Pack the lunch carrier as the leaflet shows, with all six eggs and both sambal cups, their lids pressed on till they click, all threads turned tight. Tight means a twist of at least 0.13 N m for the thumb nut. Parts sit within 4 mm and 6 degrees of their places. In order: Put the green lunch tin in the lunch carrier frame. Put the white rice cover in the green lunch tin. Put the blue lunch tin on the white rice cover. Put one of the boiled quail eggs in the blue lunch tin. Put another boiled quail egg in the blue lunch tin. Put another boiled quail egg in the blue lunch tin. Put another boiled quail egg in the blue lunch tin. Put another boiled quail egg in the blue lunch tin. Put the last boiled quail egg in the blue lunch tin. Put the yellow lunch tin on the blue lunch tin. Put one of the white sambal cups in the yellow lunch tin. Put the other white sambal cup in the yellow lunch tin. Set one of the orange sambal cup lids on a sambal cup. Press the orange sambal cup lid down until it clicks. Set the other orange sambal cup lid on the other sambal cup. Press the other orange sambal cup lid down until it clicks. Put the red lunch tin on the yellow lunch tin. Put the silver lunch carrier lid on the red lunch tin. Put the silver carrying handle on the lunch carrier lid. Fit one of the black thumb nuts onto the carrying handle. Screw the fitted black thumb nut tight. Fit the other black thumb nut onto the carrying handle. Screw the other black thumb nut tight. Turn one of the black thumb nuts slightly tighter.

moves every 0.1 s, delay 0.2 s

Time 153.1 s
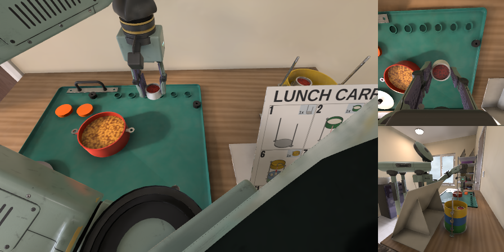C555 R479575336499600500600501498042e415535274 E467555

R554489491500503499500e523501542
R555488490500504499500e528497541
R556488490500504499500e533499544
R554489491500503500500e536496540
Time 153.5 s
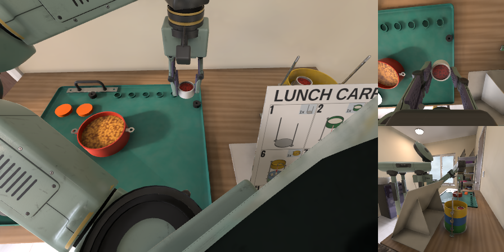C555 R499571333499600500600501494042e424532290 E467555

R554489491500503499500e541499540
R556489491500504499500e545496536
R556489491500504499500e549500536
R556490492500504500500e551496529
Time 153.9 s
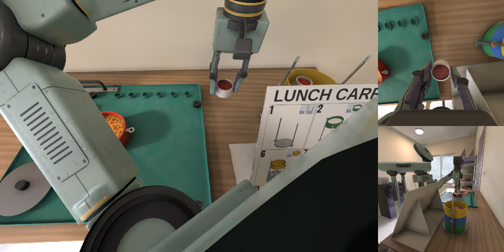C555 R526565328500600500599500489042e439530307 E467555

R555492493500504499500e553499526
R556493495500503499500e555501523
R556495497500503499500e555498516
R557498500501504500500e555495509
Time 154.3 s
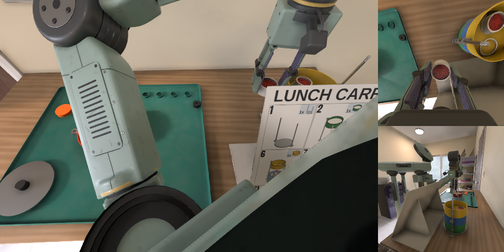C555 R549561325500600500599500483042e461529320 E467555

R556500503501504499500
R551505509500504499500
R543509513500503499500
R530510514501502499500
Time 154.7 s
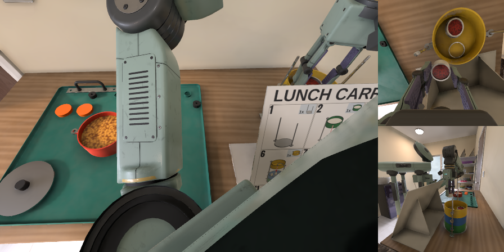C555 R573560325499600500598501478042e485528325 E467555

R517508511501501499500
R506504507
hold
hold
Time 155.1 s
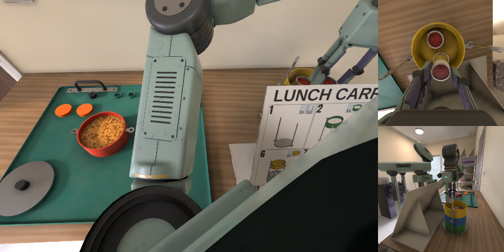C555 R584564330499600500597500475042e498530326 E467555

hold
hold
hold
hold
R500511500
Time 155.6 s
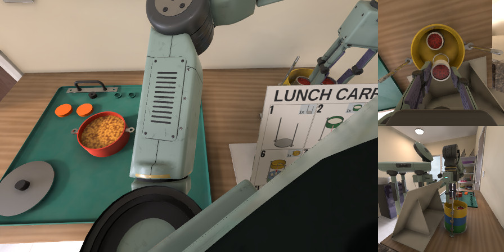C555 R584564330500600500597500475042e498530326 E467555

R499521500500501500500
R499526501
R500525500
R500520500
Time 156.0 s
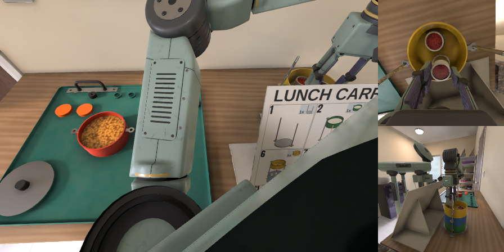C555 R584570330500600500597500475042e497532328 E467555

R500513500
R500506500
hold
hold
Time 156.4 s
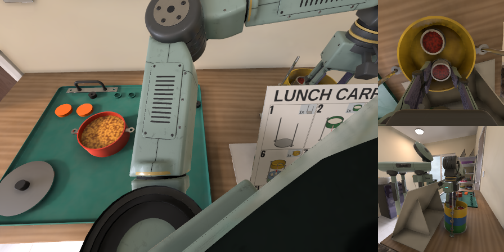C555 R584577330500600500597500475042e496536330 E467555

hold
hold
R500501500500500500505
hold
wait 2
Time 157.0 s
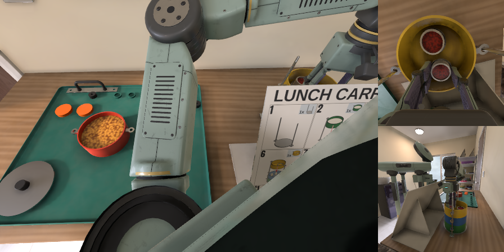C555 R584577330500600500597500475046e496536330 E467555

R500494500
R500485500
R499473499
R497461497500499500500
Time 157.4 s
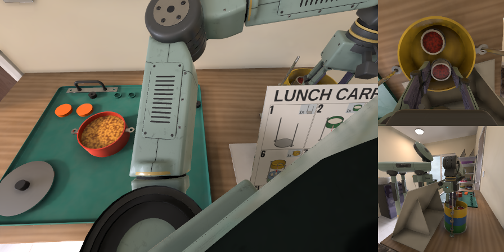C555 R584576330500600500597500475047e496536330 E467555

R491457492500497500500
R483459485500495500500e492484491
R477463481500494500515e488491495
R476466480500494500500e487490494
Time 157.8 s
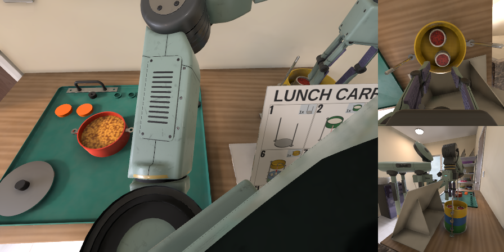C555 R582562329500600500597500476047e497530326 E467555

R476475485500495501500
R476488492500495501500
R470502501500494500500
R460512508499492500500
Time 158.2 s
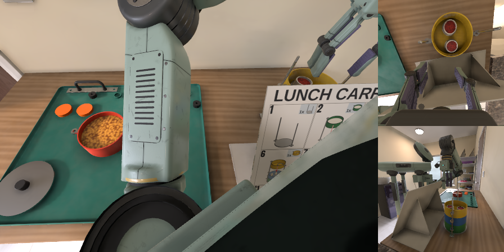C555 R571547321500600501599500485062e491525324 E467555

R453518510499491500500
R450520511499490501500
R449520512500490501500
R450519513500490501500
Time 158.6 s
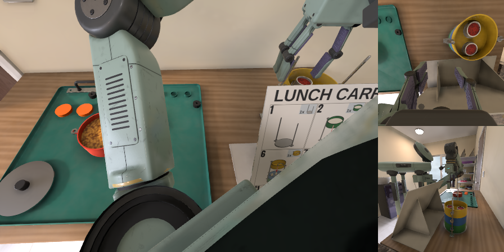C555 R554552324501600500600499497062e474528323 E467555

R449520512500490501500
R449520512499490501500e452518484
R451519512499491500500e452508474
R450520512500490500500e453508470
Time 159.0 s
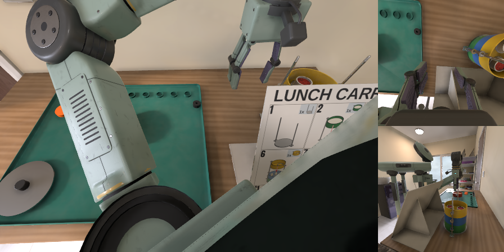C555 R533561329500600501599500512062e453536320 E467555

R449520511500490501500e457511470
R449520512500490501500e461506465
R450518512500490501500e464506464
R449516509500490501500e468502460
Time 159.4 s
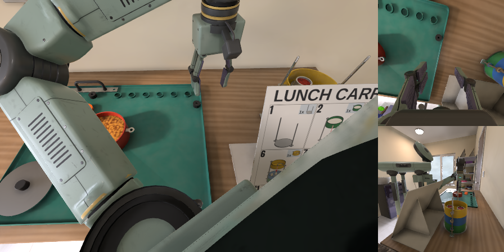C555 R512569334501600500597499526062e433541309 E467555

R448514508500490500500e471501458
R447511506500490500500e474505460
R447510504500489500500e478509464
R447509504500489501500e483500460
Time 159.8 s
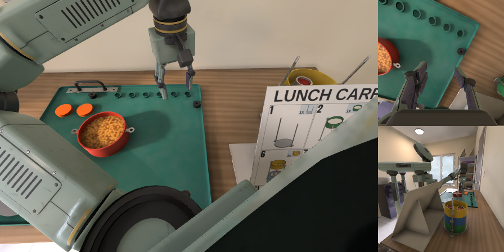C555 R489576338501600500592499540062e419543292 E467555

R446509505500489501500e486498461
R445509504500489501500
R446509504500489500500e489508471
R446510504500489501500e494497469
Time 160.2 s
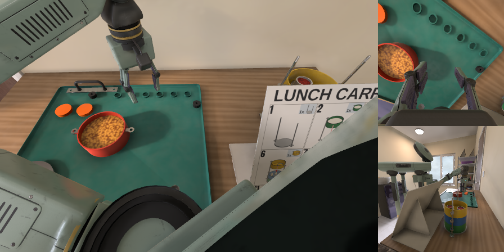C555 R469580339500600500585500553062e411544275 E467555

R446509504500489501500e496495472
R447509504500489501500e496501479
R446510505500489501500
R446510505500489501500
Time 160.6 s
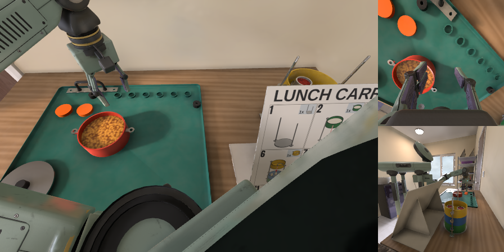C555 R443584341501600500574500567062e407545263 E467555

R450508504500490501500
R453508504501490501500
R462507503501492500500
R474504502500495500500
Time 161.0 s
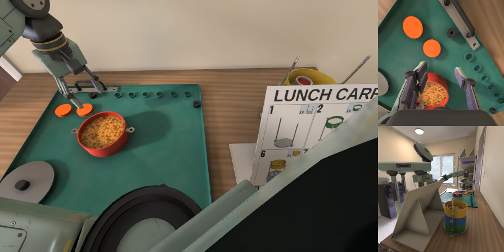C555 R421588343500600499563500578062e405549257 E467555

R487502501500497501500
R496501501
R499500501
hold
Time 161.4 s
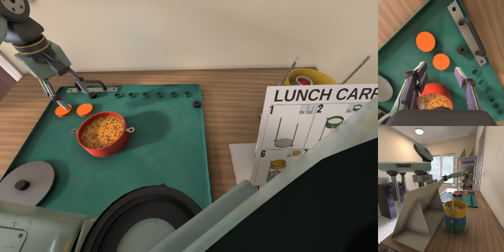C555 R411590344501600500557500582062e405550256 E467555

hold
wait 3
R501509500
R501519500
R500528500
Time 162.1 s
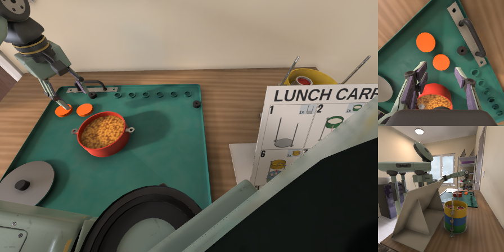C555 R411590344500600500557500582062e405550256 E467555

R500529501
R500522500
R500514500
R500507500
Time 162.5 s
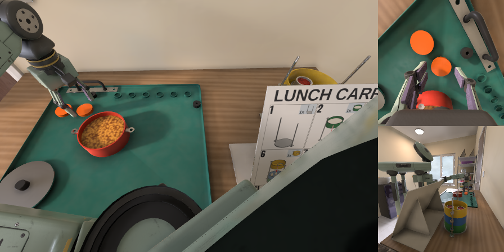C555 R411600344500600500557500582062e403555256 E467555

hold
hold
R500500500500501500486
hold
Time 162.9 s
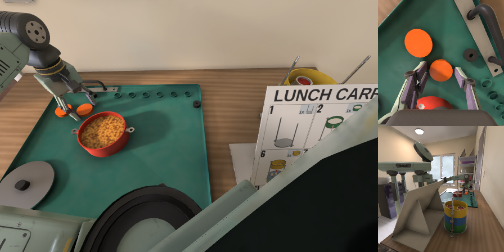C555 R411604344500600500557500582062e403557255 E467555

hold
hold
hold
hold
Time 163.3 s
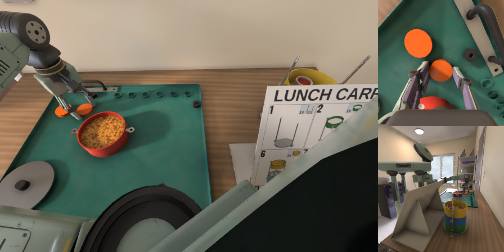C555 R411604344500600500557500582052e403557255 E467555

R500491500
R502482500
R508477501
R516477502500501500500
R530479503500504500500
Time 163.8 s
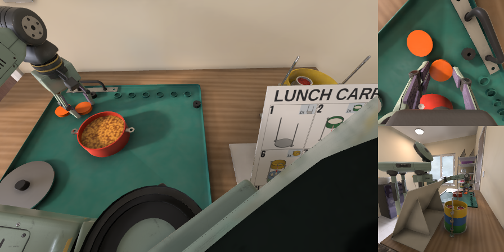C555 R412601344500600500557500582051e403556255 E467555

R544482504500506500500
R550485505499506500500
R553486506499506500500
R553487506500506500500
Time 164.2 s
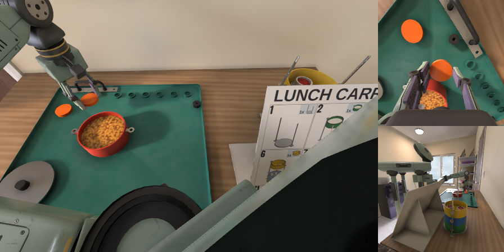C555 R421592345500600500560500580051e405550259 E467555

R554488506500506499500
R552489506500506499500
R553488506500506499500
R554488506500506500500e516484528
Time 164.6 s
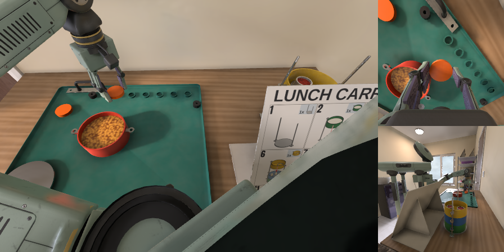C555 R446586348499600500568501573051e408545268 E467555

R552488506500506500500e518483528
R553488506500506499500
R552488506500506499500
R554488506500506499500
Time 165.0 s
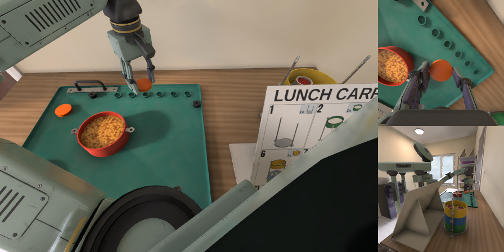C555 R469581350499600500574501567051e415539280 E467555

R554488506500506499500e525495536
R553488505500507499500e526502539
R551488506500506500500e529499535
R552489506501506500500
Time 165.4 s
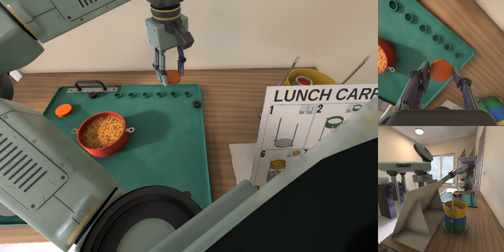C555 R491576353500600500580501560051e425534295 E467555

R554488506501506500500
R554488505500506499500e539502534
R554488505500506499500e542505534
R552490506500506499500
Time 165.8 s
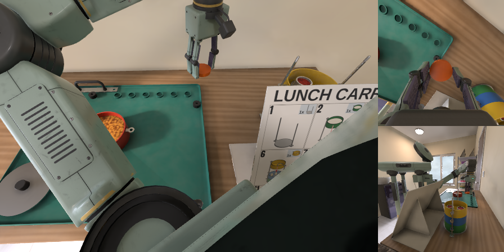C555 R513571355499600500585501553051e440532309 E467555

R553489504501507500500
R553490503501507500500
R555491502501506499500
R554493501500506499500
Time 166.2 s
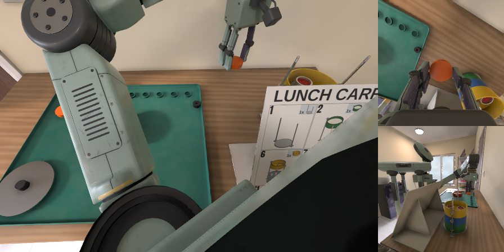C555 R536566357500600499590501545051e458532320 E467555

R553494499500507500500
R554497496501507500500
R554501493501507499500
R547505488501506499500
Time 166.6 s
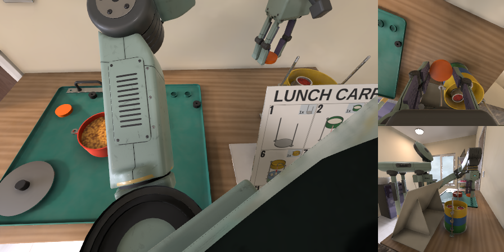C555 R556563357500600499593501537051e480530326 E467555

R539509485501505499500
R527510487500504499500
R515508491
R506504495
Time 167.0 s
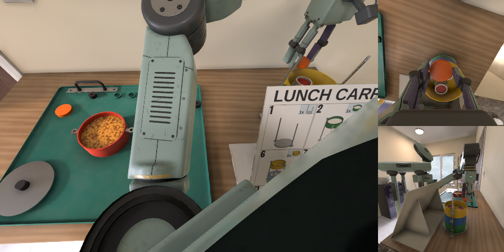C555 R579564353500600500596500527051e497531327 E467555

hold
hold
hold
hold
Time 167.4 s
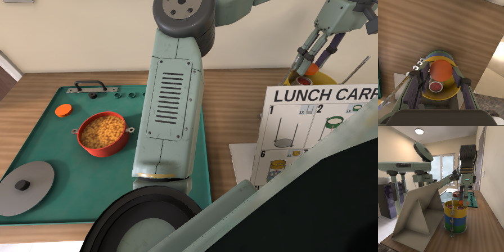C555 R583566350500600500597500525051e500532327 E467555

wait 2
R501500494
R503502489501500501500
R503508490
R502514494500501500500
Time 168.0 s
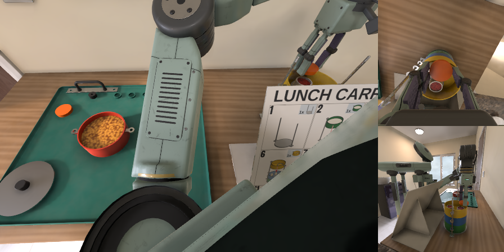C555 R583566349500600500597500525051e500532327 E467555

R500515498
R500511499
R500506500
hold
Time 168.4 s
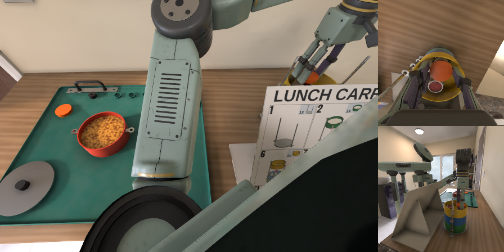C555 R584571346500600500597500525051e499533328 E467555

hold
hold
R500501500
R500504500
R500505500500499500500
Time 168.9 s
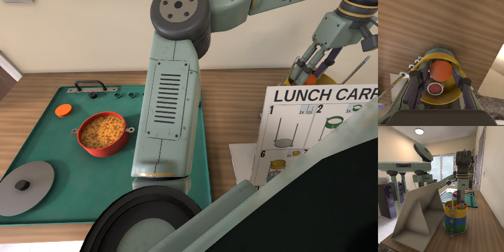C555 R584573346500600500597500525051e498534329 E467555

R500505500
R500504500
hold
hold
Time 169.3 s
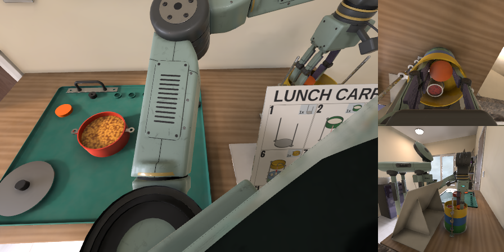C555 R584574346500600500597500525051e498535329 E467555

R500500499500500500504
hold
hold
hold
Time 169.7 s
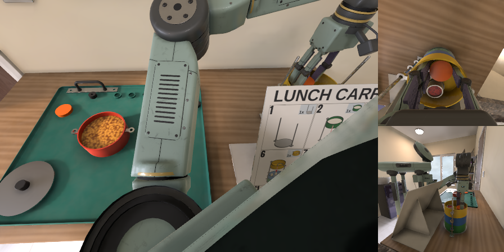C555 R584575346500600500597500525051e498535329 E467555

hold
R501497500
R501493500
R500491500
R500492500
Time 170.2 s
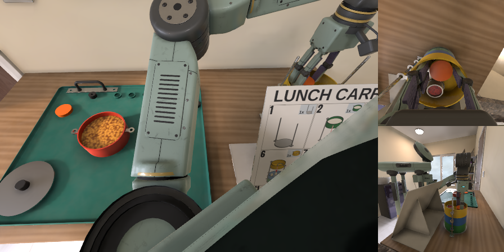C555 R584575346500600500597500525055e498535329 E467555

R500495500
hold
hold
R500500500500500500461
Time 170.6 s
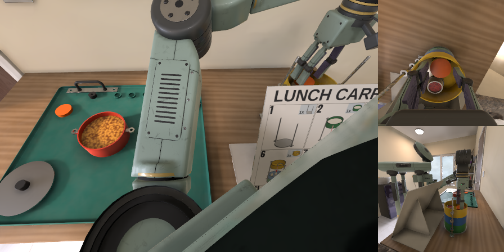C555 R584571346500600500597500525055e499534328 E467555

hold
hold
hold
hold
